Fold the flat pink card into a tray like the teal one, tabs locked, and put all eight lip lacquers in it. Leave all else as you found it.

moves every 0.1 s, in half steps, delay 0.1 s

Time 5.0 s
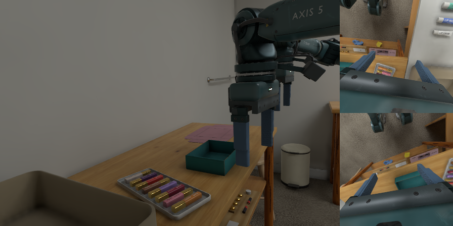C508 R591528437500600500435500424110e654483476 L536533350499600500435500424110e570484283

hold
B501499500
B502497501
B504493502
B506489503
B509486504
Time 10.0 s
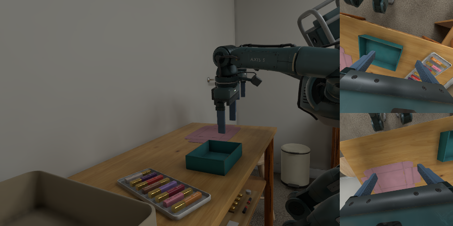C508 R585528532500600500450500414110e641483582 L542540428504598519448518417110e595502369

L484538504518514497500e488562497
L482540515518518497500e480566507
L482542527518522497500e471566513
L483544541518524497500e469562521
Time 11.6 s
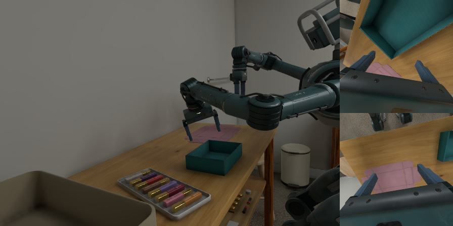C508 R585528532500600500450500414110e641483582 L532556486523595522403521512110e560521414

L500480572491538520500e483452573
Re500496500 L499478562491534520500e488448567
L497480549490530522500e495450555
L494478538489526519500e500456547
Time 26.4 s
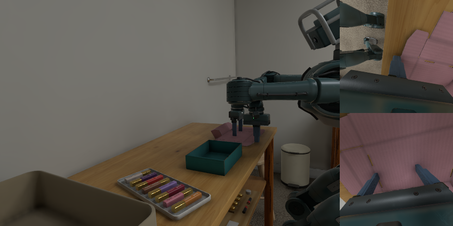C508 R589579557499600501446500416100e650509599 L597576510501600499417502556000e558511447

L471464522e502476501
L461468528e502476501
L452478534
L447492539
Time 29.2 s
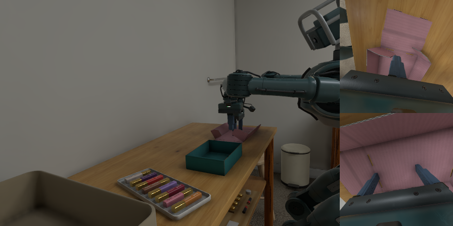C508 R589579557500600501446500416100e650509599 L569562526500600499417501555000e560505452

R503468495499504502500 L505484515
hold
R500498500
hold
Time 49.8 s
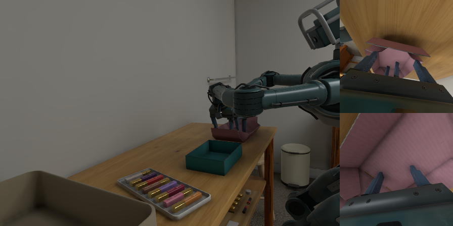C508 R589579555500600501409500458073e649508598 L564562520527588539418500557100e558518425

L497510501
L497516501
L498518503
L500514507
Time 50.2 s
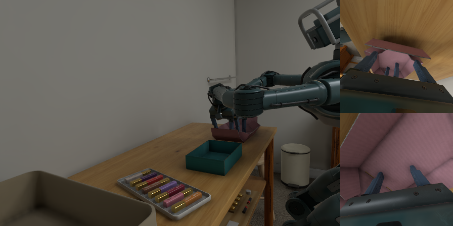C508 R589579555500600501409500458073e649508598 L564563520526588539418500557100e558519425

L507510511
L511510516
L514510520497500498500
R504526500498502499500 L514510520493500500500
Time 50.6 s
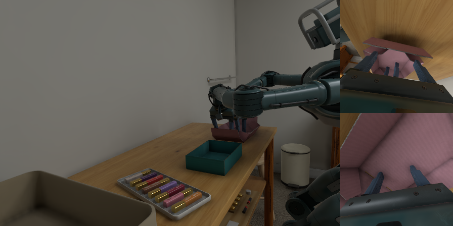C508 R589579555500600501409500458073e648508598 L565563522526588539417499556099e558519427

R502494504498508499500 L510512518487500506500
R503456506498516499500 L506512513481500512500
R505416515499524502500 L506512506476500514500
R514404524499532502500 L503512502474500517500
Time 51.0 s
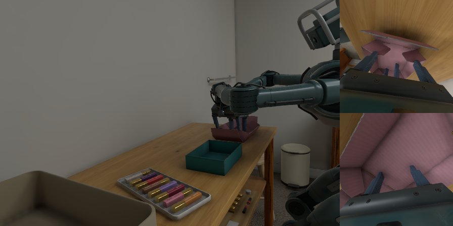C508 R589573556500600500406500465072e651504599 L567563525521593530417500556099e557515435

R521412531499536502500e524476510 L502512501475500515500e502470548
R525424536500536500500e543458514 L502512501479500513500
R534448545500536500500 L501512498486500508500
R539470555500536500500
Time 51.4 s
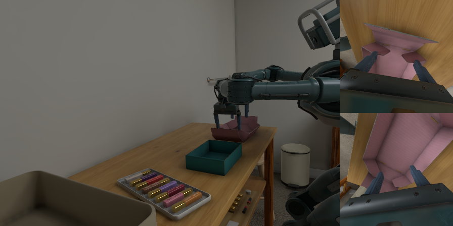C508 R594555564499600500400499491072e661496603 L568563526510598516417500556099e558510443

R546492564498536499500
R547502569498534499500
R549506570501534498500
R548508568501536498500
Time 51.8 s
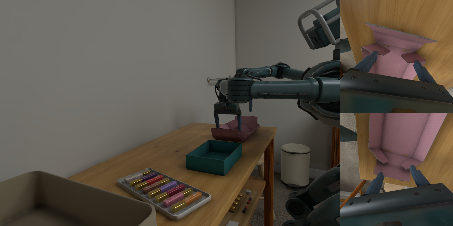C508 R604553578500600499402500518072e676498608 L568563526510598515417500556099e558510443

R539520555500536500500
R529538542500536500500e542510508
R515560525501536498500e522514506
R501570505500534500500
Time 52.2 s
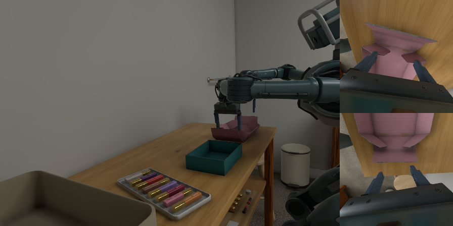C508 R612559589500600500411500545072e685501610 L568563526510598515417500556099e558510443

R484552479500524500500
R469520458500514500500
R461496447
R462486450
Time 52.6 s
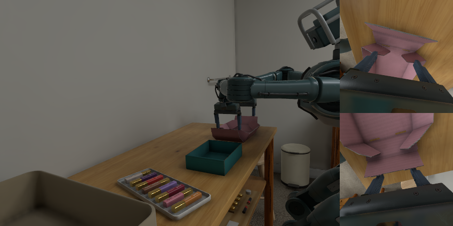C508 R607566582500600500419500558072e677503609 L568563526510598515417500556099e558510443

R469486458
R476488470
R487494483
hold
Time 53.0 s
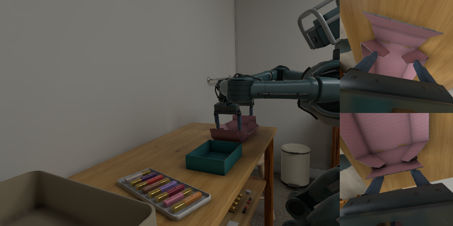C508 R603564575500600500419500558072e670501607 L568563526510598514418500557100e558510443

hold
hold
hold
hold
R500500500
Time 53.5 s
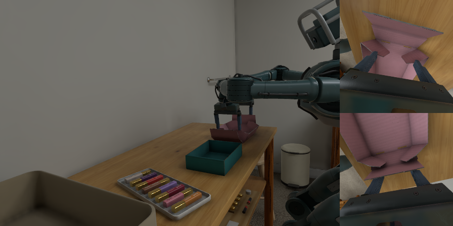C508 R602564575500600500419500558072e670501607 L568563526510598515418500557100e558510443

R503500499
hold
hold
hold
R497500498 L500512500498500499460
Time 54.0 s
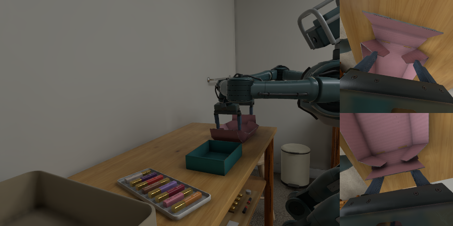C508 R603564575500600500419500558072e671501607 L568563526510598515418500557100e558510443

R495498497 L500518500498500499460
R494498494 L499520497498500499460
R494500494 L499520497498500499460
R493500491 L499522497498500499464
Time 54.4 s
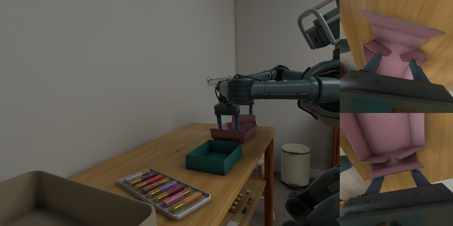C508 R602563574500600500419500558072e669501607 L568565526510598515418500557066e558511443

R493500491 L499522497
R492498490 L498520496
R493498489 L497518498
R491500488 L498516499
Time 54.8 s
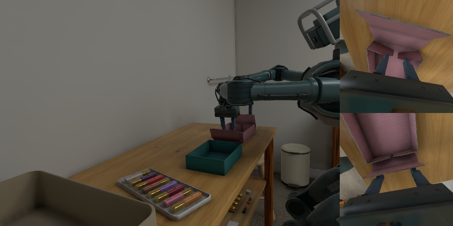C508 R600563571500600500419500558072e667500606 L568567526510598515418500557039e558512443

R491502488 L499518497
R492502493 L499518497
hold
hold
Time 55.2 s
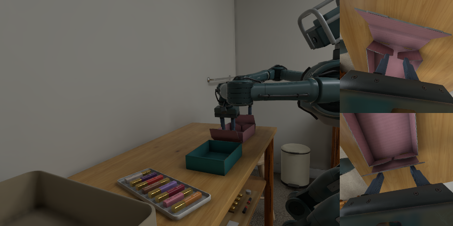C508 R599563570500600500419500558072e665500605 L568568526510598515418499557039e558512443

R487500486e484488491
R478500471e470488485
R474506466
R478512471502502501500
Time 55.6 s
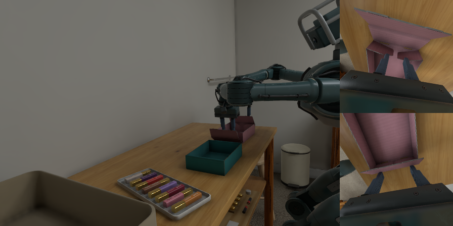C508 R595563564500600500419500558072e660499603 L568568526510598515418499557039e558513443

R479514481508504510500
R481514489516504521500
R488512497521506528500
R493514508521508531500
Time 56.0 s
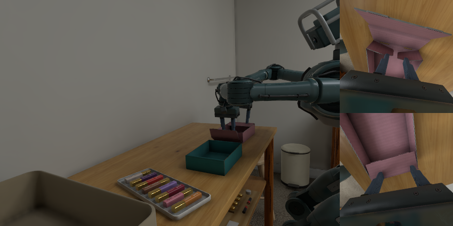C508 R593565562487599510421484560073e658498602 L568568526510598516418499557039e558513443

R497514517522510529500
R501512519520510526500
R504510516513506514500
hold
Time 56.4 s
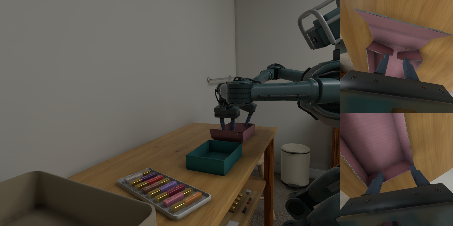C508 R593566564471593523430463561072e660498603 L568568526510598516418499557039e558513443

R501502505
R501502505503500499500
hold
R503504506
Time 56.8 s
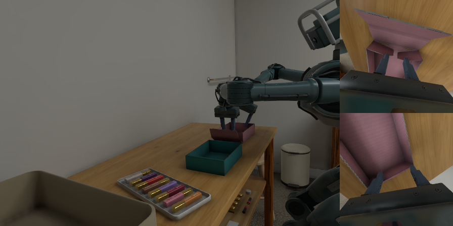C508 R593566564471593524430462561072e660498603 L568568526510598516418499557039e558513443

R506506513503508499500
R512510523504514500500
R516514528513514494500
R519516527520512486500
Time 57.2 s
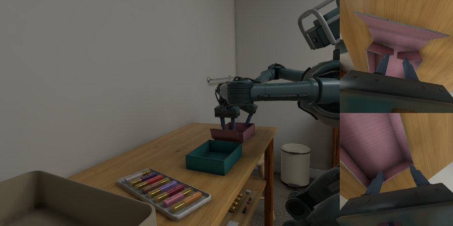C508 R594567567474592531435460565072e660498603 L568567526510598516418499557037e558512443

R514518520521504484500
R510518515518500485500 L498518496496498500500
R506518513513498489500
R506520510508496491500
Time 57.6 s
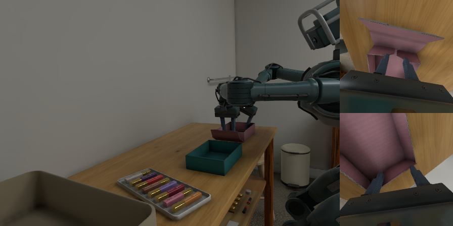C508 R595570568480590539433458561072e655497600 L568567526510598516418499557038e558512443

R506520510504494493500
R505520507503492495500
R505522507500494496500
R503522506499496497500 L498518496
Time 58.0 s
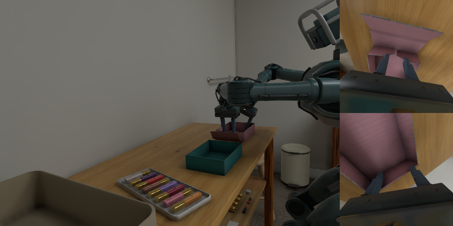C508 R595570568479590539431458559073e654498600 L568567526510598516418499557039e558512443

R503522506
hold
hold
R503522506493496496500 L498486496
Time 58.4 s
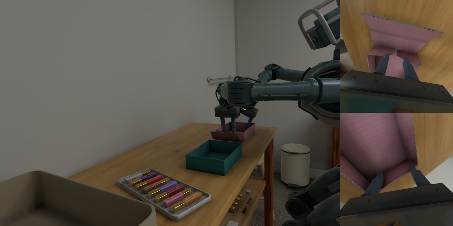C508 R595571568477589539431457558073e654498600 L568567526510598515418499557039e558512443

R504520505488494500500 L497452494493500500500
R502520504486492501500 L494432487487498506500
R503520502486492501500e526508515 L489432475481496512500e506444513
R503522502483494502500 L475448455481496512500e504452489
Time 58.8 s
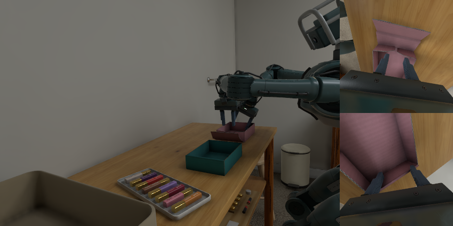C508 R595571568471590533431457558073e659499603 L567555522505600507417500555039e559504444

R502522501483496502500 L461468436485498510500e501470463
R503522499487496499500 L452490428491500504500
R503522499488496497500 L451508430
L462538443
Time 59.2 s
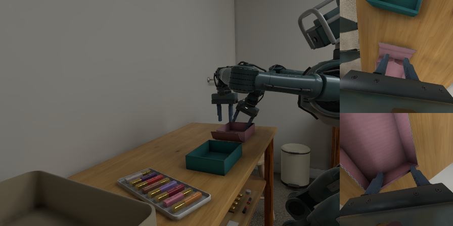C508 R595570568466590526432457559073e664500605 L558551508501600500416501555039e558502433

R503522499492498493500 L474562462
L485570482
L495562497
L499536502e499510502
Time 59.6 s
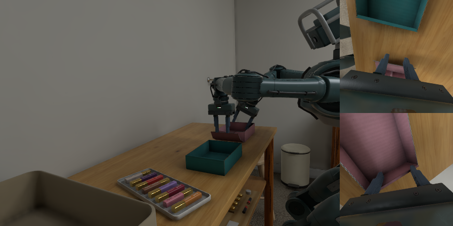C508 R595570567465590525432458559073e665500605 L555566502501600500416501555039e558509428

Le500498500
hold
L499502502
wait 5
L513500521500500500533
